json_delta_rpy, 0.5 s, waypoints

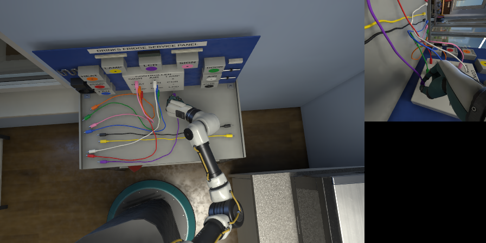R 535 -356 92, 76 -15 -64, 22 98 3, 1, tips 15 35 124, 16 58 126, 6 45 63, -10 43 56, -22 42 51. Base. Camera 236 -290 1270, 17 -6 -98, -32 -95 0

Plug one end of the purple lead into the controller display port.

{"arm": {"position": {"x": 4.9, "y": -1.2, "z": -1.8}, "grip": 0.00, "thumb": {"thumb_x": 1.6, "thumb_y": 11.7, "thumb_z": -3.9}, "index": {"index_x": 1.7, "index_y": -11.4, "index_z": -4.1}, "middle": {"middle_x": 0.0, "middle_y": 0.0, "middle_z": -0.1}, "ring": {"ring_x": -0.1, "ring_y": 0.2, "ring_z": -0.4}, "little": {"little_x": 0.4, "little_y": 0.0, "little_z": 0.0}}, "base": {"forward": 0.1, "left": 0.0, "turn_left": 0.0}}
